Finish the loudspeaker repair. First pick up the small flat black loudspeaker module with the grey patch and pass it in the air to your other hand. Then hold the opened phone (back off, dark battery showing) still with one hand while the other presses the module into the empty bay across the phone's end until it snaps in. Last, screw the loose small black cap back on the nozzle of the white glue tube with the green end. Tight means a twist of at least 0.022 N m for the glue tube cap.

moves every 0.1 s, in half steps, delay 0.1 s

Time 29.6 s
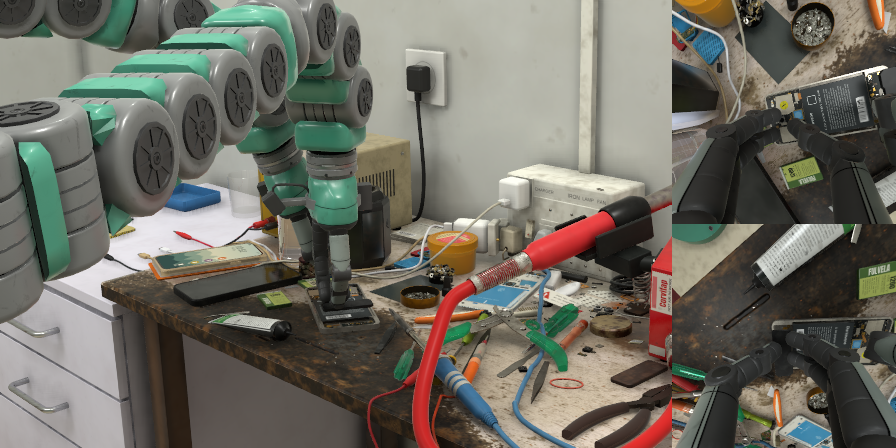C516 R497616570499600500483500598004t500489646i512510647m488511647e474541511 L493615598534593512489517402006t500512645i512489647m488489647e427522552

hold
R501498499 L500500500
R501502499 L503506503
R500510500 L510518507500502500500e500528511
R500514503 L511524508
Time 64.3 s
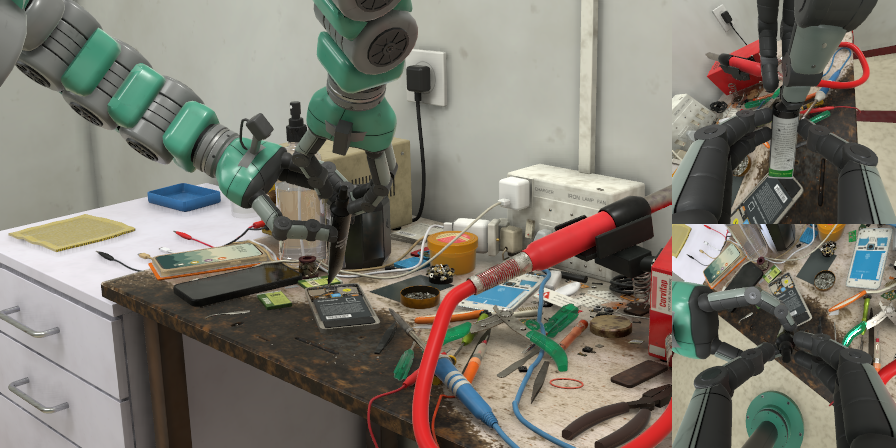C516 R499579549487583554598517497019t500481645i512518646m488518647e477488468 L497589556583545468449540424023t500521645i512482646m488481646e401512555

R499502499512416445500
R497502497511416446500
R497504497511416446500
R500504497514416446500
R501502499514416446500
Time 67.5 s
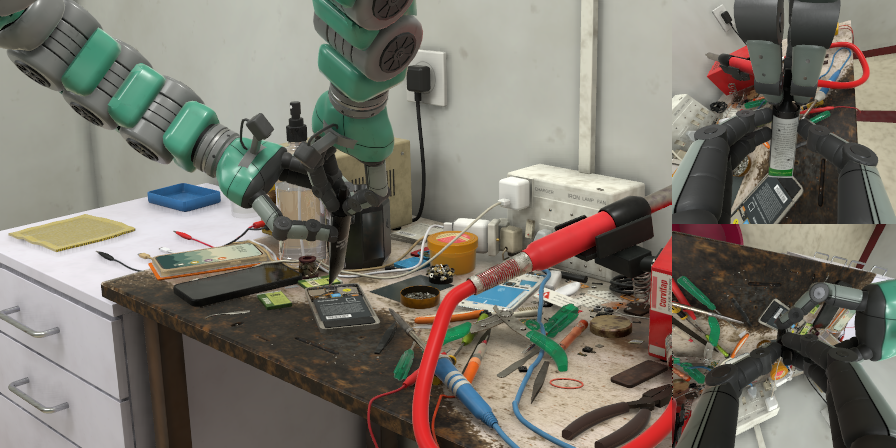C516 R500580549487583554437451560001t500490645i512506645m488510647e483491462 L497589556583545468449540424023t500521645i512482646m488481646e401512555

R497500500488582552500t500505498 Lt500482493i500512496
R497500500488582552500i500498500
R499500501488582552500t500506497m500493497
R499498501488582552500t500506497i500498499m500492497
R499498501489582554500t500507497
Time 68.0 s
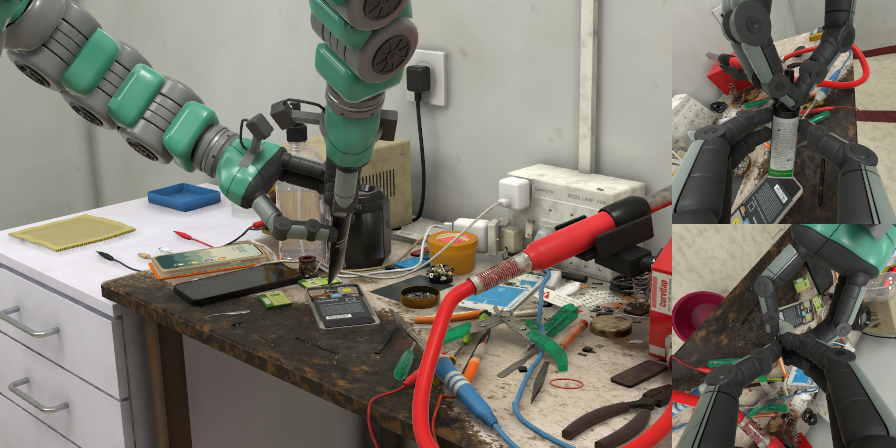C516 R499580549488584553524450583000t500491645i512505646m488510647e481489465 L497589556583545468449540424023t500521645i512482646m488481646e401512555

R500498503489582554500
R500498503488582552500i500499500
R500498503488582552500
R500498503489582554500
R500498503489582554500
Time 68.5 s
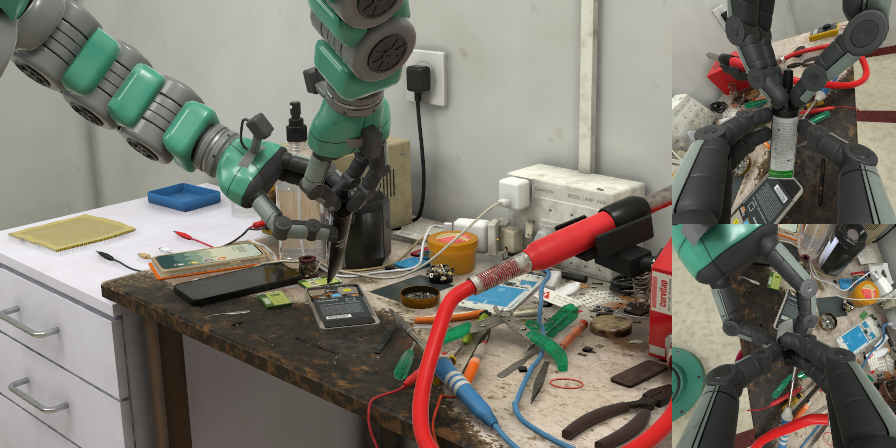C516 R499580550487583554595494531000t500491645i512505646m488510647e479488467 L497588556583546468449540424023t500521645i512481646m488480646e401512555

R500498503488582552500
R501500501488582552500
R501500501488582552500
R501500501489582554500m500491497
R504500501489582554500
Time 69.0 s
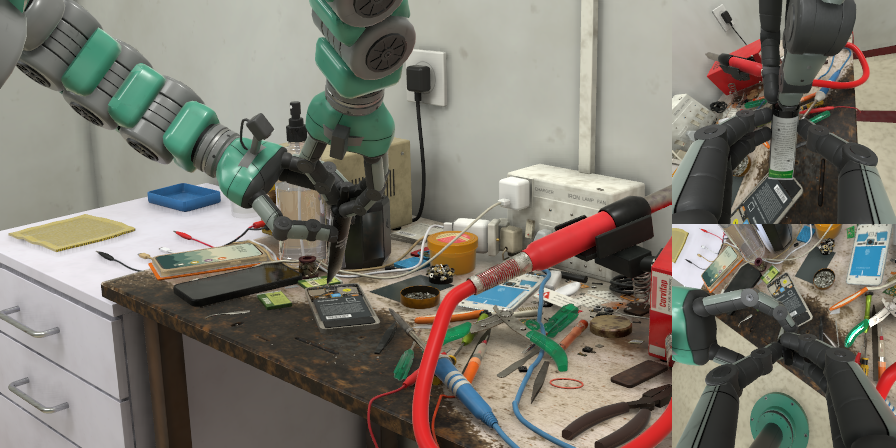C516 R499580550488583554580541456000t500491645i512505646m488510647e477488469 L497589556583546468449540424023t500521645i512481646m488480646e401512555

R504500501488582552500
R503500500488582552500
R503500500489582554500
R503502500488580552500t500504499i500502501m500493497
R504502499489570545500
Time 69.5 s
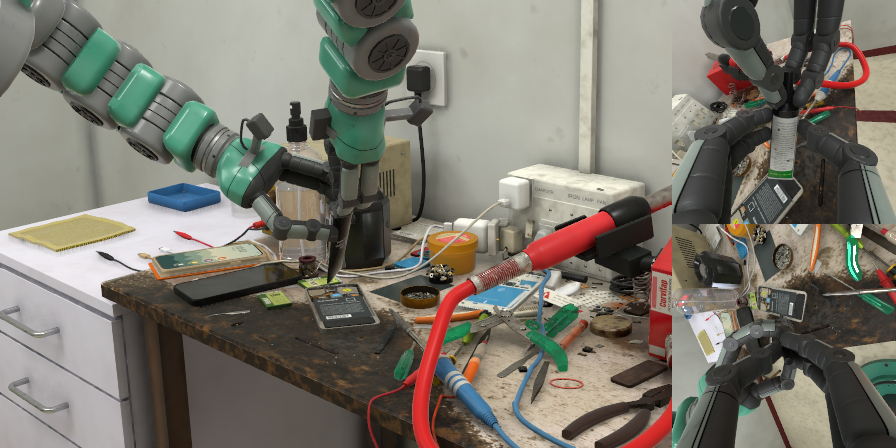C516 R500580551487584553503554416000t500490645i512505646m488510647e476489470 L497589556583546468449540424023t500521645i512481646m488480646e401512555

R503502497492560537500
R501502499493546530500
R501500499495534523500i500499499m500495498
R500500500497518511500
R500502500499506504500
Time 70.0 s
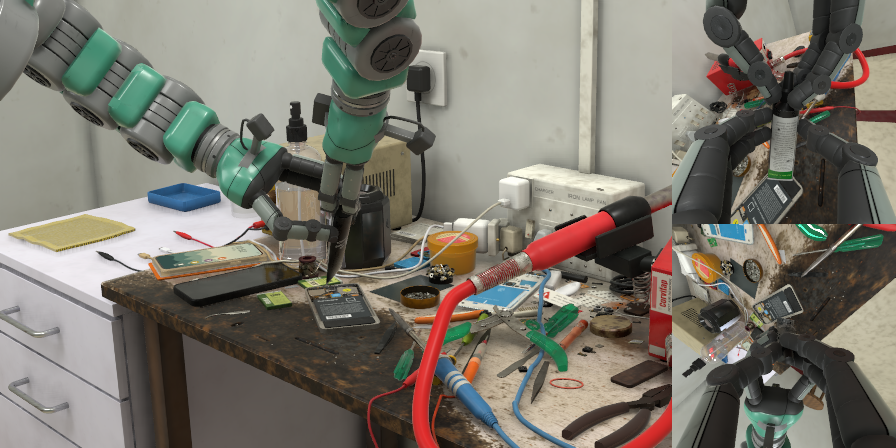C516 R500580550487583554466547419000t500491645i512503645m488510647e476490470 L497589556583546468449540424023t500521645i512481646m488480646e401512555

hold
hold
R500494494
R501490493t500504498
R500492494t500501499i500504501m500499499
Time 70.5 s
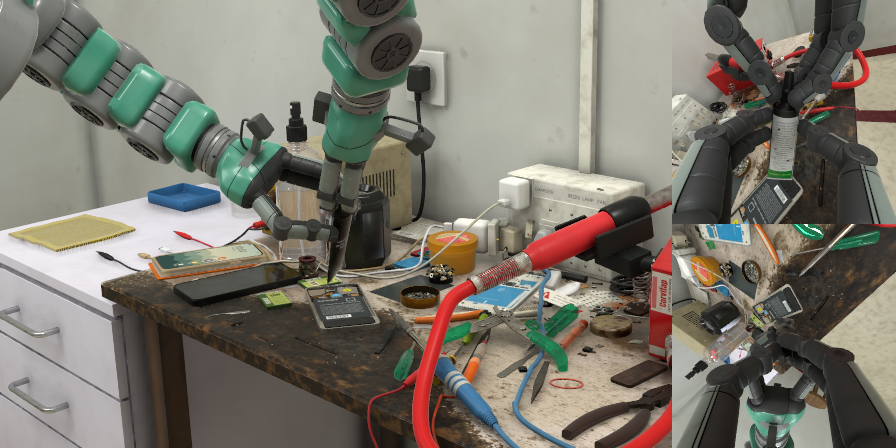C516 R501579550487584553465547419000t500490645i512503645m488510647e476489469 L497588556583545468449540424023t500521645i512482646m488480646e401512554

Rt500494499i500511501m500505499
Rt500490500i500515501m500509500
R501498499t500491500i500513501m500510500
Ri500507501m500506501
hold
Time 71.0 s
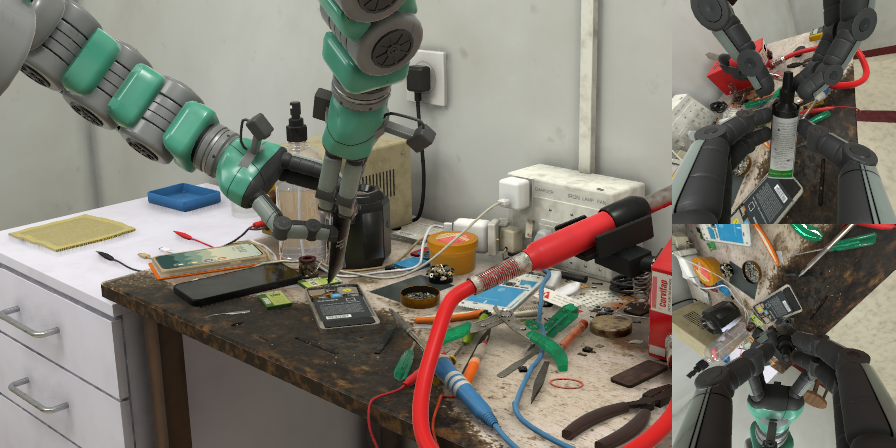C516 R501579549487584553465547419022t500480645i512519647m488519647e476489469 L497589556583545468449540424023t500521645i512481646m488480646e401512555

hold
R500496497
R504480487
R510464473
R527464456
R543472442 L499500499501500501500
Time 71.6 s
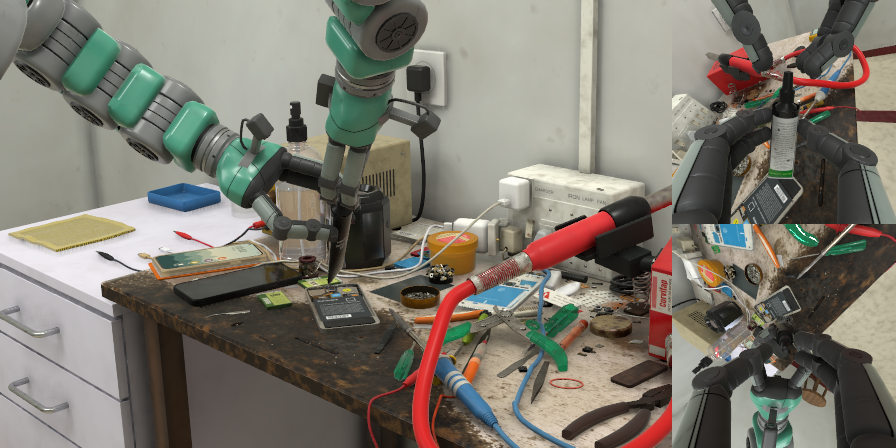C516 R504573543487584553465547419022t500480645i512519647m488519647e476484464 L497589556583545468449540424023t500521645i512481646m488480646e401512555

R559480432 L496504501503500506500
R569488427 L492508503504500513500
R573490426500500500500 L486514506507500521500
R570490426 L483518506510498527500
R562492432 L480522509512498531500
